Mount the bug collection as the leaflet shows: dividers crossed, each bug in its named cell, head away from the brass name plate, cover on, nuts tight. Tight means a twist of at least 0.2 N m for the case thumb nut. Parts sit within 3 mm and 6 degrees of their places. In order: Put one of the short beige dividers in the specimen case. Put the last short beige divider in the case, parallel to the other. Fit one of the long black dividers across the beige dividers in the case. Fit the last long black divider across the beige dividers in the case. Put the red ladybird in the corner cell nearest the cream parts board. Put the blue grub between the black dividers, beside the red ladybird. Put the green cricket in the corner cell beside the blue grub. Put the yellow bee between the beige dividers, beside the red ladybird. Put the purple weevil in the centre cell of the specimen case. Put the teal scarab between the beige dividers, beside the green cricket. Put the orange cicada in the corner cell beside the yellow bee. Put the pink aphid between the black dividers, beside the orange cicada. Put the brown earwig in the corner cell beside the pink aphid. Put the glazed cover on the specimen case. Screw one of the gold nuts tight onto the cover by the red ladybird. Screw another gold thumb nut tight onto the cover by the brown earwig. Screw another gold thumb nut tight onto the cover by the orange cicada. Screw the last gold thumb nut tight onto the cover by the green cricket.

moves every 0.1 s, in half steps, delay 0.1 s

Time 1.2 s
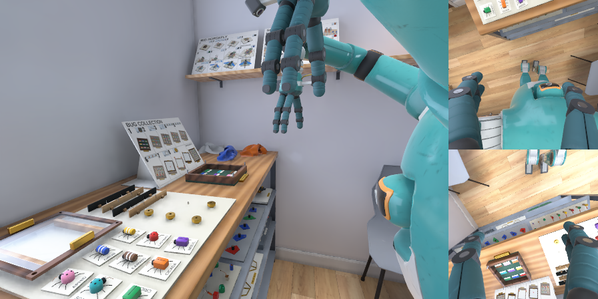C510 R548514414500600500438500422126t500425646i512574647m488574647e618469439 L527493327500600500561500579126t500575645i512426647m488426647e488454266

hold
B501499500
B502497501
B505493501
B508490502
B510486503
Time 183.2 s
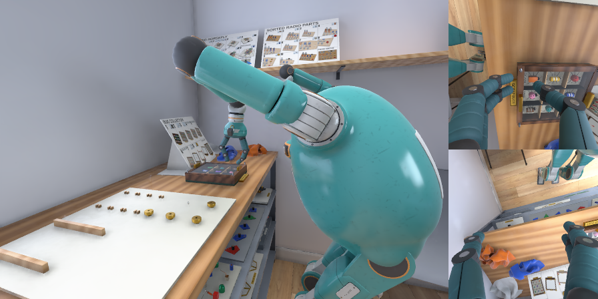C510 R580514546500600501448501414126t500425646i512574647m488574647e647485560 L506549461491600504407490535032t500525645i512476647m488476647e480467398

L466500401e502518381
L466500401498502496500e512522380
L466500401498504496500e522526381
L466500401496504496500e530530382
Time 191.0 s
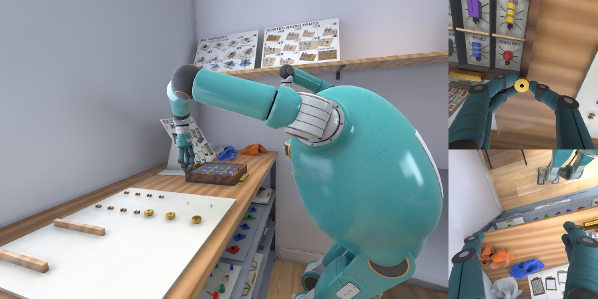C510 R580514546500600501448501415126t500425646i512574647m488574647e647485560 L458560478503600500476500403016t500517645i512483647m488484646e476481409

hold
L500502500
hold
hold
L500502500500512500500
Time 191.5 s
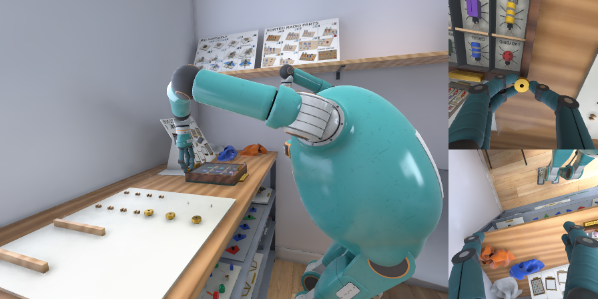C510 R580514546500600501448501414126t500425646i512574647m488574647e647485560 L458560478503600500476500403016t500517645i512483646m488484646e476481409

L498502500500530500500
L498502500500560500500
L498502500500588500500
L498502500500602502500
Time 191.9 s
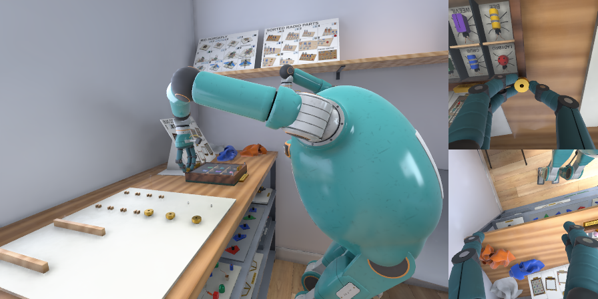C510 R580514546500600501448501415126t500425646i512574647m488574647e647485560 L458560478503600499446501416016t500517645i512483646m488484646e475482409

L498502500500606502500
L500502500500606500500e498508502
L500502500500604500500
L500502500500604502500
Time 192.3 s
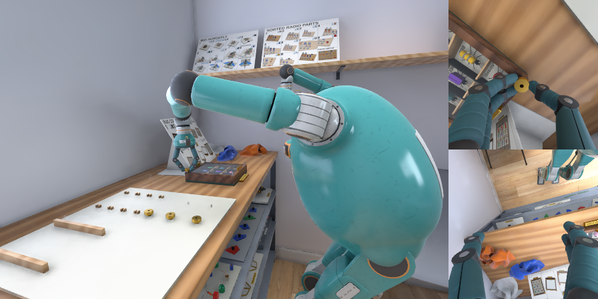C510 R580514546500600501448501415126t500425646i512574647m488574647e647485560 L458560479502600497402501479016t500517645i512483646m488484646e475485410

L500502500500604502500
L500502498498604502500
L500502498500604502500
L500502498500606500500e497504494
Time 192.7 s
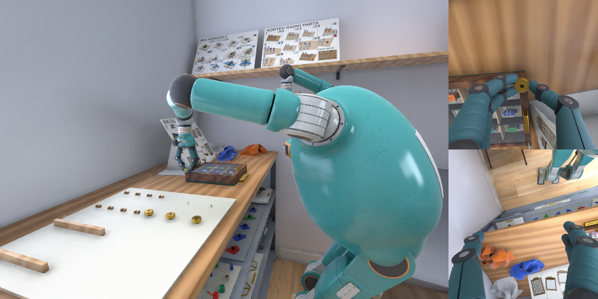C510 R580514546500600501448501415126t500425646i512574647m488574647e647485560 L458560479499600497416500554016t500517645i512484646m488484646e474487409

L500502498500606500500
L500502498500604502500
L500502498500604502500
L498504498500604502500
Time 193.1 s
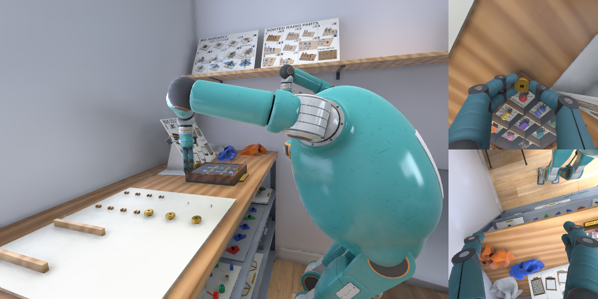C510 R580514546500600501448501415126t500425646i512574647m488574647e647485560 L458560479497600499479500598016t500517645i512484646m488484646e473489408

L498502498500604502500
L498502496500606502500e497504490
L498504498500606500500
L498502498500604500500
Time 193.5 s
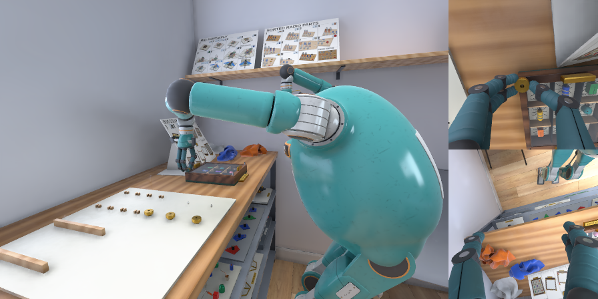C510 R580514546500600501448501415126t500425646i512574647m488574647e647485560 L459560479497600501546501589016t500517645i512484646m488484646e472491406

L498502498500604502500
L498504498500604502500
L498502498500604500500
L498502498500604500500e498508498
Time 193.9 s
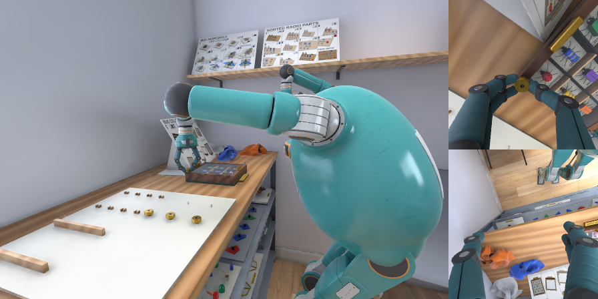C510 R580514546500600501448501414126t500425646i512574647m488574647e647485560 L459560479499600503598501520016t500517645i512484646m488484646e472493404

L498504498500606500500
L498502498502606500500
L498502498502604500500
L498504498500604502500e500502502
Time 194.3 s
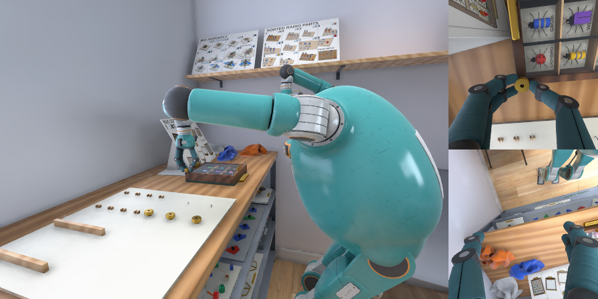C510 R580514546500600501448501415126t500425646i512574647m488574647e647485560 L459560478502600503583500445016t500517645i512484646m488484646e471495403

L498504500500598502500
L498502500500562500500
hold
hold
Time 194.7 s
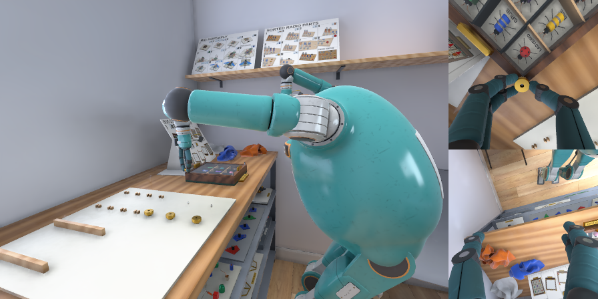C510 R580514546500600501448501415126t500425646i512574647m488574647e647485560 L458560478503600502541501409016t500517645i512484646m488484646e471496404

L500502500500500500500
hold
Lt500489496i500509497m500507498
L500502500500496500500t500496499i500503499m500502499
L500502500500494500500t500501500i500499500m500499500
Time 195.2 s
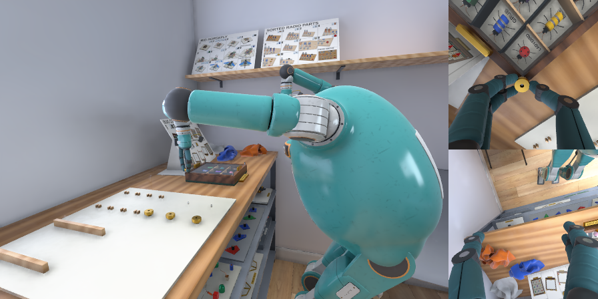C510 R580514546500600501448501414126t500425646i512574647m488574647e647485560 L458560478503600502540501408016t500517645i512483646m488484646e471496404

L500502500500484500500t500502500i500498500m500498500
L500502500500470500500t500503500i500497500m500497500
L500500500500440500500t500504500i500496500m500496500
L500498500500412498500t500504500i500496500m500496500
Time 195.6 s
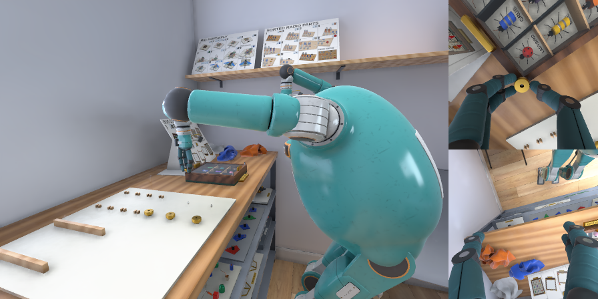C510 R580514546500600501448501414126t500425646i512574647m488574647e647485560 L458561478502600502556501417022t500520646i512480647m488481647e471496404

L502498502500398498500i500498500
L502500502500396500500
L502500502500396500500e502486502
L500500502500394500500
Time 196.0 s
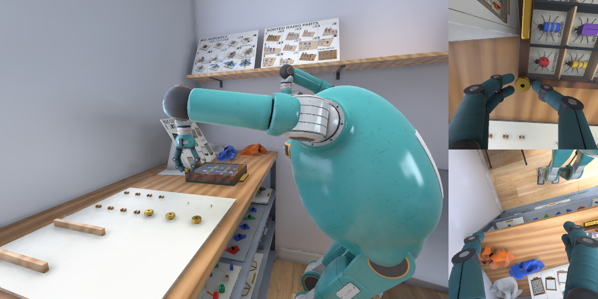C510 R580514546500600501448501414126t500425646i512574647m488574647e647485560 L458561478500600503597501478029t500523646i512478647m488478647e471495403

L500500502500394500500
L500502502500396498500
L500500504502396498500
L498500502500396500500e505484508
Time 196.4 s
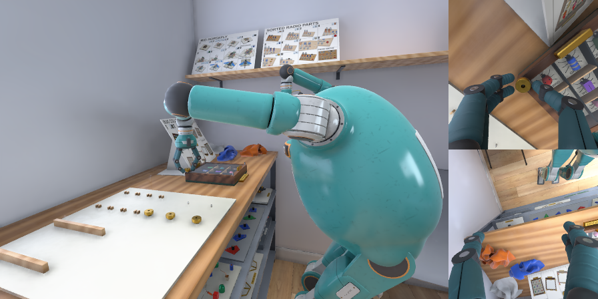C510 R580514546500600501448501415126t500425646i512574647m488574647e647485560 L458561479498600502584500554029t500523646i512478647m488478647e472493404

L498500502500396500500
L498498502500394500500
L500500500500394498500
L498500500500396498500
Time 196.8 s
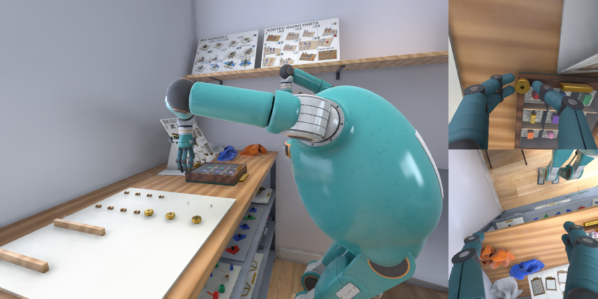C510 R580514546500600501448501415126t500425646i512574647m488574647e647485560 L458560479497600500521500598029t500523646i512478647m488478647e473490406

L498502500500396500500
L498500500500396500500e505486510
L498500500500396498500
L498498498500396498500
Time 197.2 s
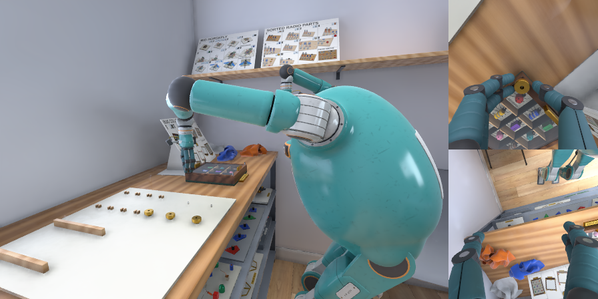C510 R580514546500600501448501414126t500425646i512574647m488574647e647485560 L458561479498600498446500584029t500523646i512478647m488478647e473488408

L498500498500394500500
L500500498500394500500
L500500498500396498500
L500500498500396498500e505486506
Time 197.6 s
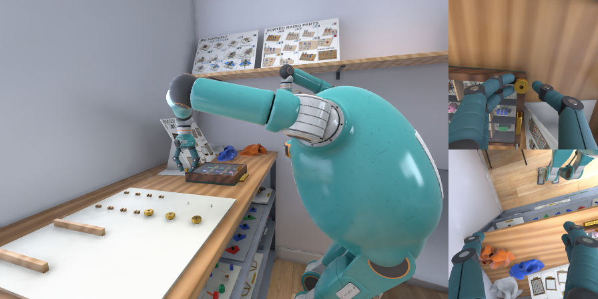C510 R580514546500600501448501415126t500425646i512574647m488574647e647485560 L458561479500600497402501521029t500523646i512478647m488478647e474487409

L500500500500396500500
L500500500500396500500
L500502498500396498500
L500500498500394498500
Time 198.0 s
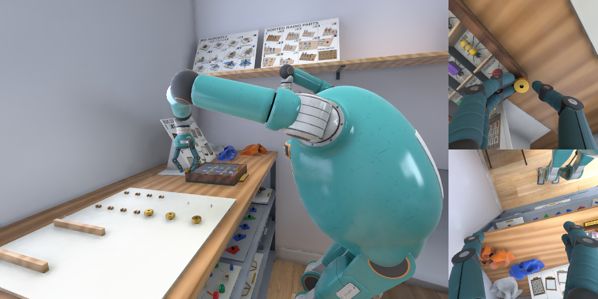C510 R580514546500600501448501414126t500425646i512574647m488574647e647485560 L458561478502600498416501446029t500523646i512478647m488478647e475484410

L502498498500394500500
L502500498500404500500
L500500500500440498500
L500500500500478498500
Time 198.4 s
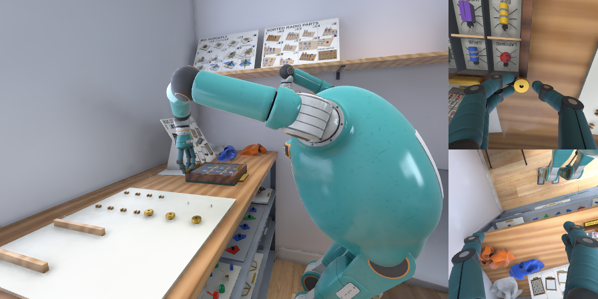C510 R580514546500600501448501414126t500425646i512574647m488574647e647485560 L458561478503600500468500405029t500523646i512478647m488478647e476482409

hold
hold
L502496500500502504500t500495500i500504500m500504500
L502494500501504508500i500505500m500505500
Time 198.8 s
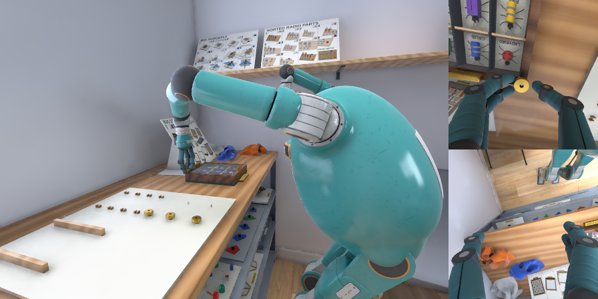C510 R580514546500600501448501415126t500425646i512574647m488574647e647485560 L458561478503600500477501403029t500523646i512478647m488478647e476482409

L502496500501506506500t500495500i500505500m500505500
L500500500500506502500t500495500i500505500m500505500
L500500500500514500500t500495500i500501500m500501500
L500500500500528500500t500497499i500503499m500503499
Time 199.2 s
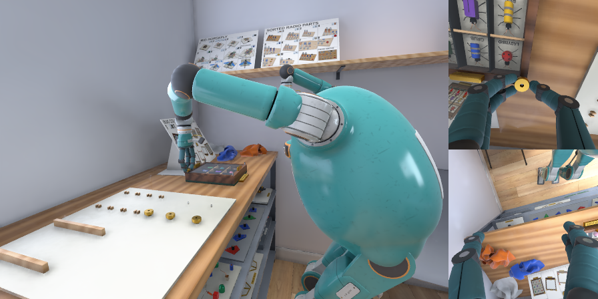C510 R580514546500600501448501415126t500425646i512574647m488574647e647485560 L458560478500600500473500404019t500518646i512482647m488482647e476480408

L500502500500560500500t500491496i500507497m500507497e498504500
L498502500500588500500t500486493i500512495m500511495
L498500502500602502500t500485494i500512496m500512496
L500500502500604502500i500512496
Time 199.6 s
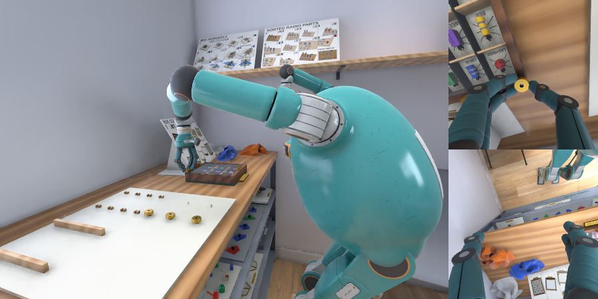C510 R580514546500600501448501415126t500425646i512574647m488574647e647485560 L458560478500600500430500429016t500516645i512483646m488483646e475482408

L500500502500604500500t500486494
L500500502500604500500
L500500502500604502500
L500500500500604502500e498506500
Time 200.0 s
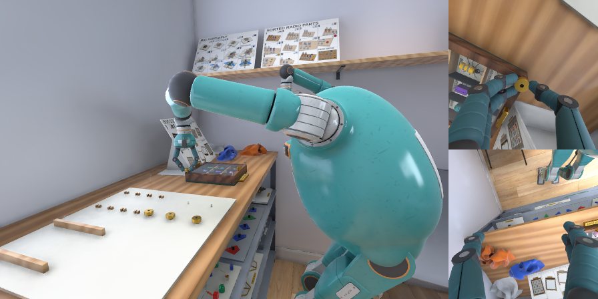C510 R580514546500600501448501415126t500425646i512574647m488574647e647485560 L458560479500600500400500500016t500517645i512483646m488484646e474485407

L500500500500606502500
L502500502500606502500
L502500500500604500500
L502500500500604500500
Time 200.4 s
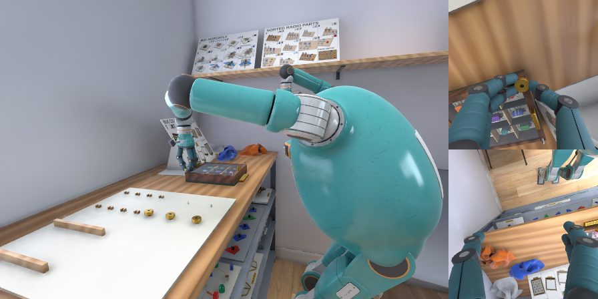C510 R580514546500600501448501415126t500425646i512574647m488574647e647485560 L458560479500600500429500571016t500517645i512483646m488484646e473487407

L502500500500604502500
L502500500500604502500e500502498
L502500500500604500500
L502500498500604500500
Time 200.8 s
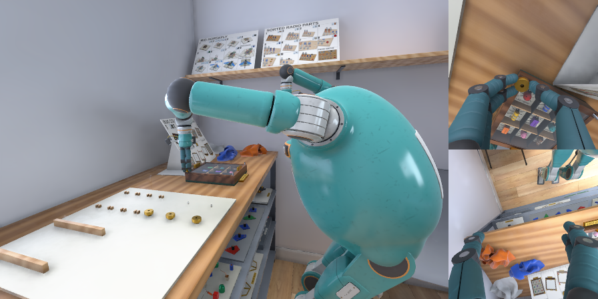C510 R580514546500600501448501415126t500425646i512574647m488574647e647485560 L458560479500600500500500600016t500517645i512484646m488484646e473490407

L502500498500604502500
L502500498500604502500
L502500498500604500500
L500500498500606500500
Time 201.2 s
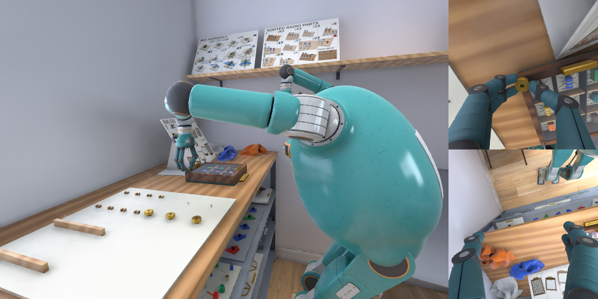C510 R580514546500600501448501414126t500425646i512574647m488574647e647485560 L459560479500600500570500571016t500517645i512484646m488484646e472492406

L500500498500606500500e500502496
L500500498500604502500
L500500498500604502500
L500500496500604500500
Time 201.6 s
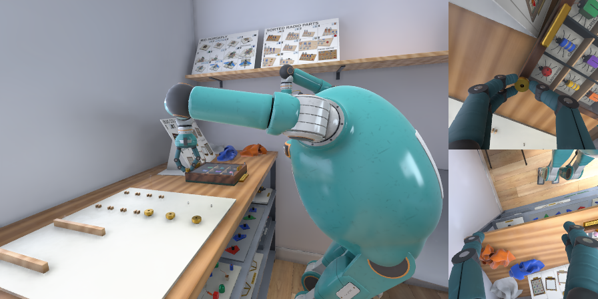C510 R580514546500600501448501414126t500425646i512574647m488574647e647485560 L459560479499600500600501500016t500517645i512484646m488484646e472493406

L500500496500604500500
L498500498500604500500
L498500498500604500500e500502498
L498500498500598500500
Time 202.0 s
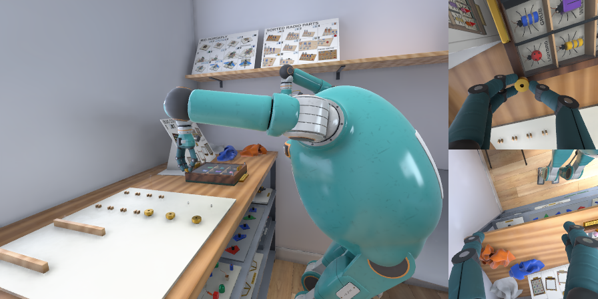C510 R580514546500600501448501415126t500425646i512574647m488574647e647485560 L459560478500600500577500437016t500517645i512483646m488484646e471496405

L500500498500562500500
hold
hold
hold
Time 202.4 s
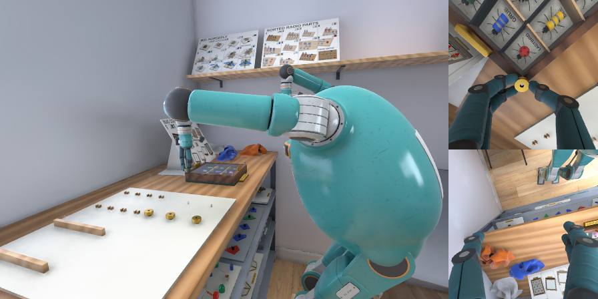C510 R580514546500600501448501414126t500425646i512574647m488574647e647485560 L459560478500600500540500408016t500517645i512483646m488484646e471496405

L500500500500498500500t500492497i500506498m500506498
L500500500500494500500t500501500i500501500m500501500
L500500500500486500500t500502500i500499500m500499500
L500498500500472500500t500503500i500497500m500497500
L500500500500442500500t500503500i500496500m500496500
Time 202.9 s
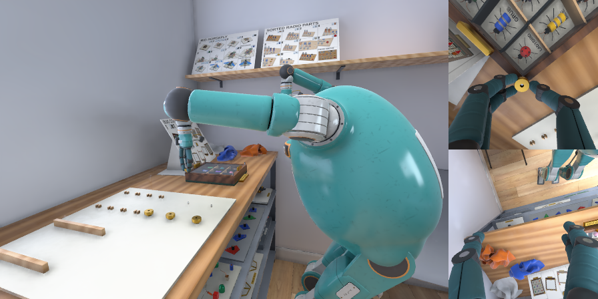C510 R580514546500600501448501414126t500425646i512574647m488574647e647485560 L459560478500600500545500411019t500518645i512482647m488482647e471496405

L502500500500412500500t500503500i500496500
L502500502500398498500
L500498502500396498500t500502500m500498500e502488504
L500500502500396500500
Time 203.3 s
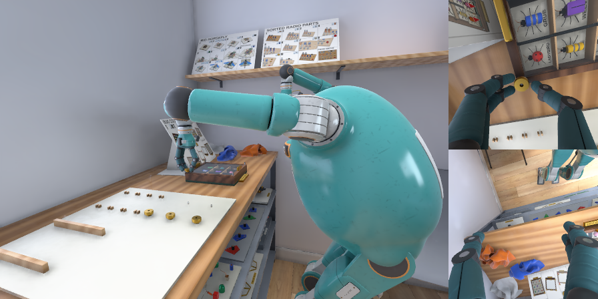C510 R580514546500600501448501414126t500425646i512574647m488574647e647485560 L459560478500600500582500442026t500522645i512479647m488479647e471495405

L500500502500396500500
L500500502500396500500t500501500
L500500502500396500500
L500500502500396498500e502490504
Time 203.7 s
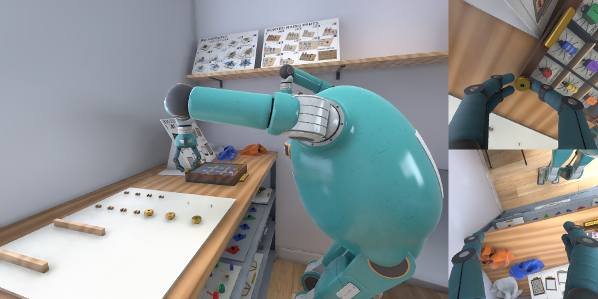C510 R580514546500600501448501415126t500425646i512574647m488574647e647485560 L459560479500600500597500526029t500523645i512478647m488477647e472493406

L498500502500396498500
L498498502500396500500
L498500500500396500500
L498500500500396500500
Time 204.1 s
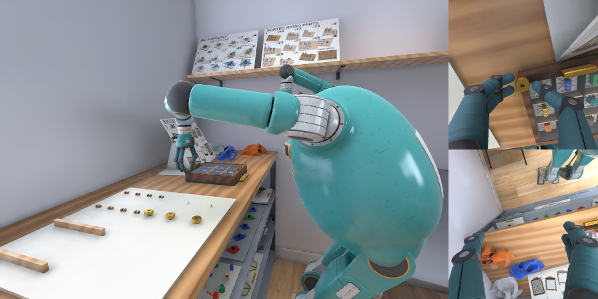C510 R580514546500600501448501415126t500425646i512574647m488574647e647485560 L459560479500600500550500587029t500524645i512478647m488477647e472492406

L498500500500396500500e504484502
L500500500500396498500
L498500500500396498500
L498500498500396500500
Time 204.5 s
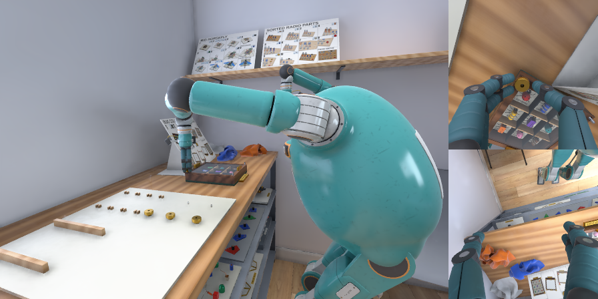C510 R580514546500600501448501415126t500425646i512574647m488574647e647485560 L458560479500600500474500597029t500524645i512478647m488477647e473489407

L498500498500396500500
L500500498500396500500
L500500498500396498500e504484504
L500498500500396498500
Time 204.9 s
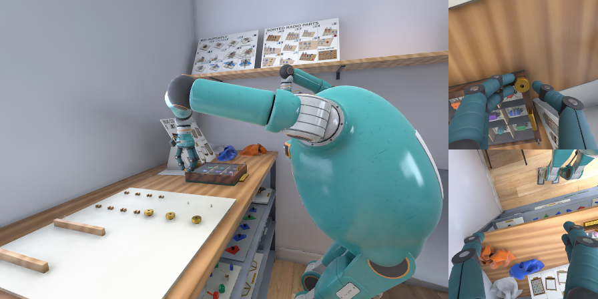C510 R580514546500600501448501414126t500425646i512574647m488574647e647485560 L458560479500600500413500550029t500524645i512478647m488477647e473487407

L500498500500396500500
L500500498500396500500
L500500498500396498500
L500502498500396498500
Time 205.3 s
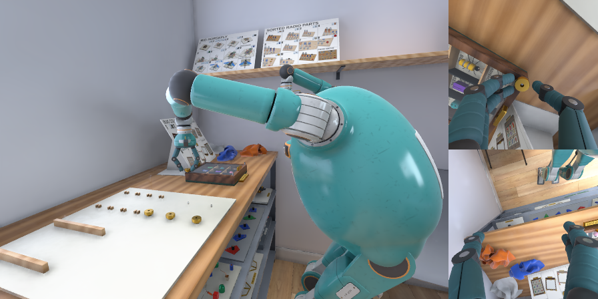C510 R580514546500600501448501415126t500425646i512574647m488574647e647485560 L458560479500600500403500474029t500524645i512478647m488477647e474484407

L502500500500396500500
L502500498500396500500e507480505
L502500500500404498500
L502500500500440498500
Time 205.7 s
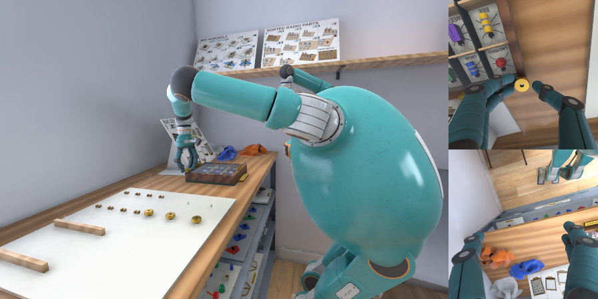C510 R580514546500600501448501415126t500425646i512574647m488574647e647485560 L458560478500600500442500419029t500524645i512478647m488477647e475481408

L500500500500478500500
hold
hold
L500502500500502500500t500496500i500504500m500505500
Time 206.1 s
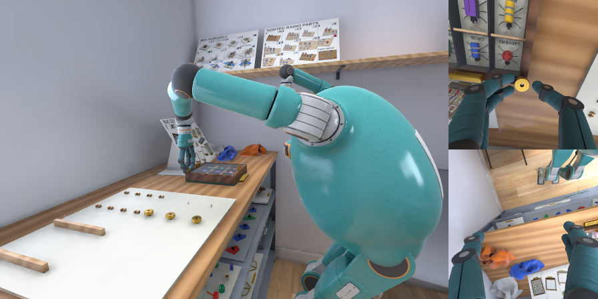C510 R580514546500600501448501414126t500425646i512574647m488574647e647485560 L458560478500600500475500403029t500524645i512478647m488477647e476480409

L500502500500504500500t500495500i500505500
L500502500500506500500t500495500i500505500m500506500
L500500500500508500500t500495500i500505500m500506500
L500500498500514500500t500499500i500501500m500506500
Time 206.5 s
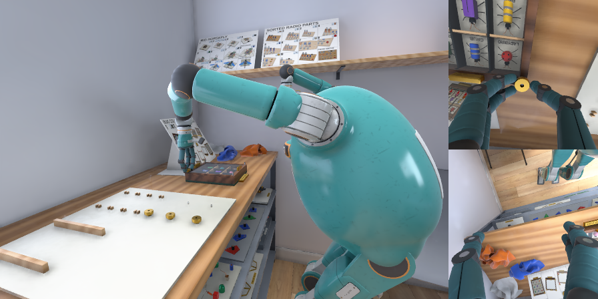C510 R580514546500600501448501414126t500425646i512574647m488574647e647485560 L458560478500600500473500404021t500519646i512481647m488482647e476480409

L500500498500528500500t500495498i500504498m500504498
L500502500500560500500t500489495i500509496m500508496
L500502500500588500500t500485494i500512496m500511495
L500500500500602500500i500511496
